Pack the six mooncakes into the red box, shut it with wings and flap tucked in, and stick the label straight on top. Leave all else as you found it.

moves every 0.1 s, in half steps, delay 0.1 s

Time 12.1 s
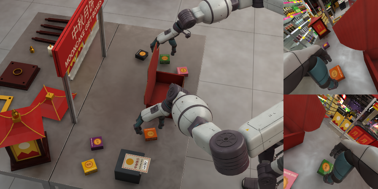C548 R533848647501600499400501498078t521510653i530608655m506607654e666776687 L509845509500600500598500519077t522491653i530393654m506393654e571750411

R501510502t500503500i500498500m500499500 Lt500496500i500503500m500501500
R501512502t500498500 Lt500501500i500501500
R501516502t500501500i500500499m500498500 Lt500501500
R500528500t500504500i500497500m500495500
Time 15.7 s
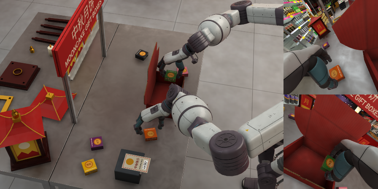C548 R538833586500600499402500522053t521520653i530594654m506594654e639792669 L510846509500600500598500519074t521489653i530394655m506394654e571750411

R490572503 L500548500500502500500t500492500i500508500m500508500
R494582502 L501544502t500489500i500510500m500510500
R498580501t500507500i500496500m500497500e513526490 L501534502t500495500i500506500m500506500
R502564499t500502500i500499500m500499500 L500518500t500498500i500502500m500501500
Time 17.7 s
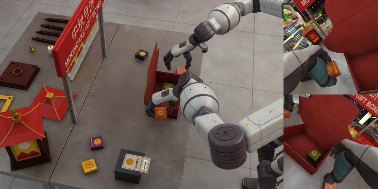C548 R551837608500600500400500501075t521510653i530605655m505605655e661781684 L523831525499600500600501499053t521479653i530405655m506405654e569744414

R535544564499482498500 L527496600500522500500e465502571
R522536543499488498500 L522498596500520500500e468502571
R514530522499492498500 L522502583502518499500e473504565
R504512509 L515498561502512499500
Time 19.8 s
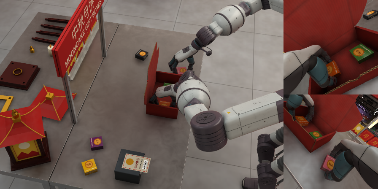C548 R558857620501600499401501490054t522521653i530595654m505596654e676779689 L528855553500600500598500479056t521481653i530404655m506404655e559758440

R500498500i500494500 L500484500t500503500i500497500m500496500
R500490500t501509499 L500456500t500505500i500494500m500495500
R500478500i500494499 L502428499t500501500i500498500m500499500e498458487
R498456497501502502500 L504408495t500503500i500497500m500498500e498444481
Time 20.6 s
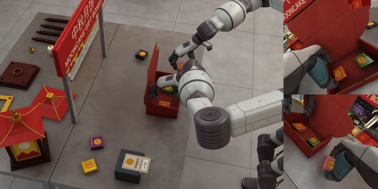C548 R557845618500600499400500493053t522521653i530594654m505595654e674776689 L529834549499600500598501479072t521488653i530396655m506396655e560746433

R460440430500520500500 L489492398500492497500e540486413
R455462419502522499500 L486500391499492498500e546490411
R451482411502522499500 L484500392500492500500e551492412
R453492413500520500500 L477502402500492500500e548494424
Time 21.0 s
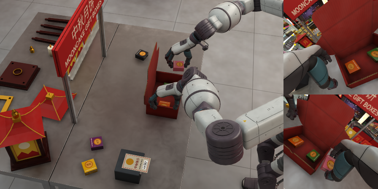C548 R549832604500600499400500507053t522521653i530594654m505595654e659782683 L527830529499600500599501485074t521489653i530395655m506394655e568743415

R457498422500518500500 L465506414499490498500e540496443
R467500442502514499500 L444510435499490498500e523498468
R478500464501508502500 L422512456500490500500e507498492
R491504484 L407516472500490500500e491502512
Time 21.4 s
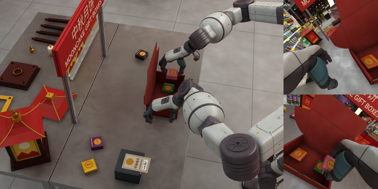C548 R540831588501600499402501520053t522521653i530594654m505595654e641790671 L520831510500600500600500492074t521489653i530395655m506394655e576742402

L398516481498490501500e482504523
L396518481498490501500e478508531
L394516482500490503500e476508535
L394518482501488502500e474510539
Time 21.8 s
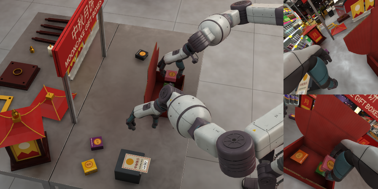C548 R539832586500600499402500522053t522521653i530594654m505595654e639792669 L499835505500600500600500499074t521489653i530395655m506394655e573743406

L394522482501488502500e473514545
L392518483500490503500e473512548
L392516483500490503500e472514553
L395522483498490501500e471520559
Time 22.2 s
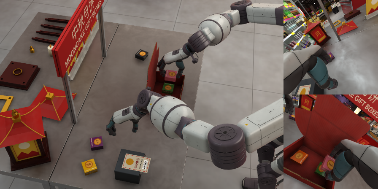C548 R539831586500600500402500522053t522521653i530594654m505595654e639791669 L476839501500600500600500507074t521489653i530395655m506394655e568744415

L395516483500490503500e471520562
L404518485500490503500e472522563
L413516487500490503500e477522562
L437508492e484516549
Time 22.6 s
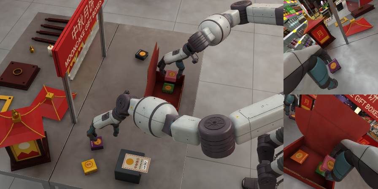C548 R539832586500600499402500522053t522521653i530594654m505595654e639792669 L454843496501600500599499514074t521489653i530395655m506394655e562749428

L462506496500496503500e491510532
L483502498
hold
hold
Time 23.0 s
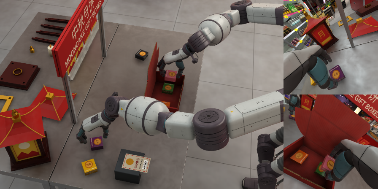C548 R539832586500600499402500522053t522521653i530594654m505595654e639791669 L445845495500600500598500518074t521489653i530395655m506394655e559751436

L500500500
hold
hold
R494512502 L500510500500498500500
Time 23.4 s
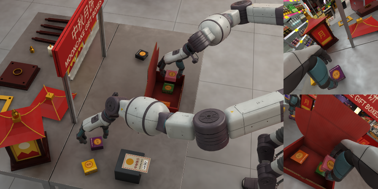C548 R539832586500600499402500522053t522521653i530594654m505595654e639791669 L445845495500600500598500518074t521489653i530395655m506394655e559751436

R491528504 L501522502500496500500t500497500i500501500m500502500
R491552504 L501540502500496500500t500493500i500505500m500505500
R490570503e508522491 L500550503t500490500i500508500m500509500
R494570502 L500546503500498500500t500489500i500510500m500510500
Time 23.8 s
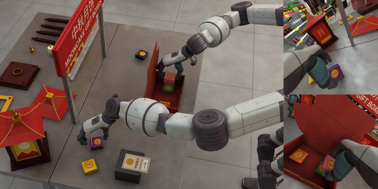C548 R537837587500600499402500522053t522521653i530594654m505595654e640794668 L445849495500600500598500520070t521486653i530396655m506396655e559754437

R498556501500500500500t501507499i500496499 L500532500t500497500i500506500m500506500
R502534499t500502500i500499500m500499500 L500514500t501498500i500502500m500500499
R502514499t500499500i500501500m500501500 Lt501495499i500502499m500500499
L500502500t501492499i500504499m500501499
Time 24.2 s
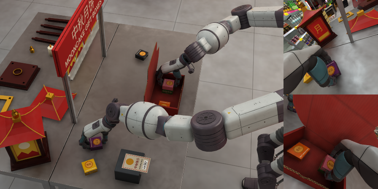C548 R537850587501600499402501522054t522521653i530595654m505595655e642798667 L445856495500600500598500521056t521480653i530404655m506404655e559758440

R500496500t500499500i500501500m500501500
R500474500i500501500m500501500 Lt500492500i500506500m500504500
R501450502t500499500i500501500m500502500 L500498500
R508430507t500495500i500505500m500505500e492468516 L500492500t500492499m500504500
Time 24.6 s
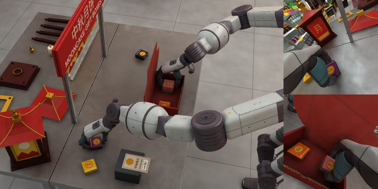C548 R537848587500600499402501522057t522519653i530596654m505597655e642797667 L445856495500600500598500521054t521478653i530404654m506404654e559758440

R513424518500502500500t500492500i500508500m500508500e498462524 L502482499t500491499
R522436543500504500500t500492500i500508500e521462534 L507460502e501472484
R529462566500506500500e544466542 L516448505500502500500e502464476
R535484586502508499500t500498500e563464548 L541450514498504501500e508464461
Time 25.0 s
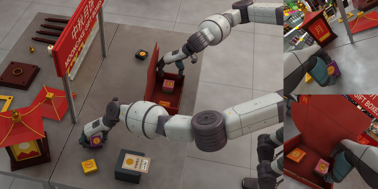C548 R539834591500600499403500523071t522512653i530604655m505604655e643790672 L445853495500600500598500521053t521478653i530404655m506404654e559756438

R537496600500508497500e573464551 L568464521500508500500e515470449
R535498604499508498500e580462550 L588472527500510500500e519474441
R531500602500508500500e576460545 L597476530500510497500e521478444
R516504595500508500500e560464533 L601478532500512497500e520480450
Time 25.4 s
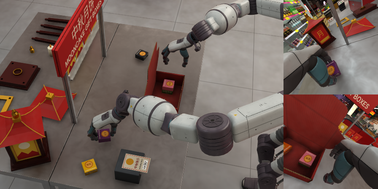C548 R547832611500600499404501529075t522510653i530605654m505605655e658783682 L458844500498600500599502516053t521478653i530404655m506404654e562749428

R493508588500508500500 L601478532500512497500e521482454
R462516573500510500500 L602480533500512497500e518484461
R435520563500510500500 L602482533500512497500e516486468
R418524554500510500500 L601484532500512497500e516488471
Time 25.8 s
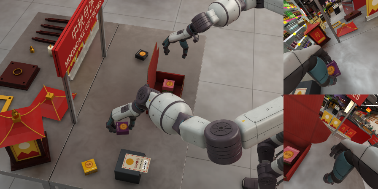C548 R546833630500600499406501535075t522510653i530605654m505605655e666777687 L479839507498600500600502507053t521478653i530404655m506404654e566745418

R409522553501510502500 L601482532500512497500e514490475
R407524549503510500500 L602480533500512497500e512492479
R407526549501510502500 L602480533499512498500e510492483
R405524551501510502500 L598478537499510498500e506492491
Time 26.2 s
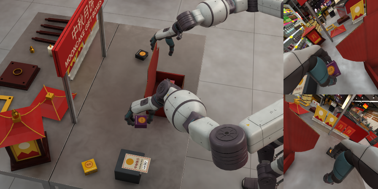C548 R527839642501600499409502541075t522510653i530606654m505605655e655781682 L501835514499600500600501499053t521478653i530404655m506404654e570743412

R407526549501510502500 L592482543500512497500e498492504
R412522546502508503500 L579488559500512497500
R424522539502508503500 L561494575500512497500
R444514529 L543496591499512498500e463502568
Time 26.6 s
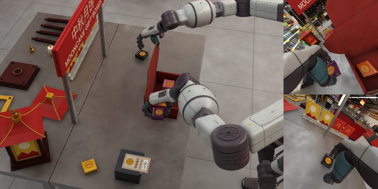C548 R508844652501600499412502547075t522510653i530606654m505605655e642784675 L520831523499600500600501490053t521478653i530404655m506404654e569742412

R465510516501504502500 L533498600499512498500e458502581
R484504509 L526500598499510498500e463506580
L523500588502508499500e471508572
L517498562502508499500e481504552
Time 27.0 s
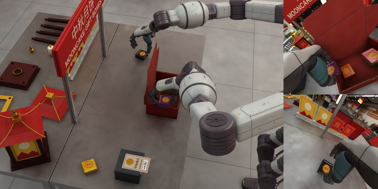C548 R500846657501600499413501550075t522510653i530606654m505605655e635785670 L528831543500600499598500482053t521478653i530404655m506404654e561743428

R500500497 L510500537e488504531
L504500515e495502514
L501498504501500502500
hold
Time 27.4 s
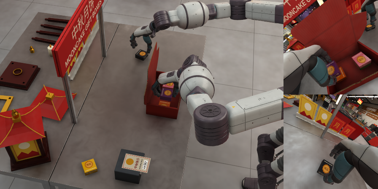C548 R500846657500600499413501550075t522510653i530606654m505605655e635786670 L531831553500600500598500479053t521478653i530404655m506404654e558744436

hold
R500510503 L494512499
R500522503t500503500i500498500m500498500 L488528501
R500542503500502500500t500506500i500494500m500495500 L490556503e498528511
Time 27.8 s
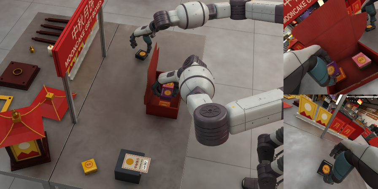C548 R500846657500600499413500550075t522510653i530606654m505605655e635786670 L530831553499600500598501479053t521478653i530404655m506404654e559744436

R498552504t500509500i500491500m500491500 L490572503e500536513
R500548503t500511500i500490500m500490500 L496572501e501540512
R500530500t499500500i500499500m501500500 L498554501t500493499i500505499m500503499e502532509
R500512500t500503500i500498500m500500499 L502530499t500498500i500502500m500501500
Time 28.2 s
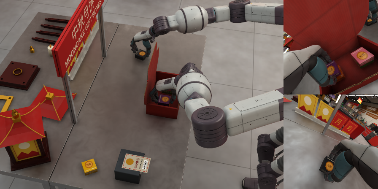C548 R500856658500600499414501551058t522518653i530597655m505597655e635789668 L528845553500600500598500479053t521478653i530404655m506404654e558751439

R502504499t500506499i500497499m500499499 L502512499t500501500i500499500m500499500
Rt501510499i500493499m500496499
L500496500t500501500i500499500m500499500
Rt500508499i500493500m500496500 L500472500i500499500m500499500
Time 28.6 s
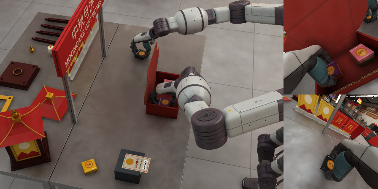C548 R500858657500600500414500551055t521521653i530595654m506596654e635790668 L528849553499600500598501479056t521480653i530403655m506403655e559754439

R500498500 L500444497t500501500i500498500m500498500e499466488
R500484500 L503424488t500506500i500495500m500495500e502454479
R502470499 L507424472500498500500t500509500i500492500m500492500e508454464
R508454491 L502444446500496500500e517464445
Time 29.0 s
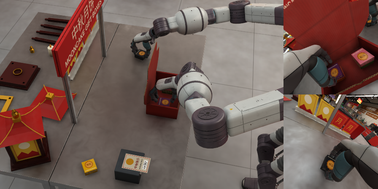C548 R500857657500600499414500551054t521521653i530594655m506595654e635789668 L528839552499600500598501479060t521482653i530401655m506401655e559748436

R523446480500498500500 L497468420499494498500e528476427
R543452461500494500500 L493488400499492498500e537488415
R561456447500492500500 L488494394500490500500t501501500e545488409
R578470434500492497500 L489504391500490500500e549494411
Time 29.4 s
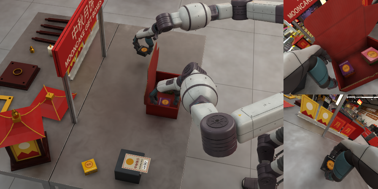C548 R504846653499600500413500549054t521521653i530594655m506595654e639786672 L528830537499600500599501483074t521489653i530395655m506394655e564742422

R581468432499492498500 L484498395500490500500e552492416
R585472429499490498500 L471500402499490498500e547492430
R583470431499490498500 L454500412499490498500e539492446
R585474429499490498500 L433502427500488500500e527494462
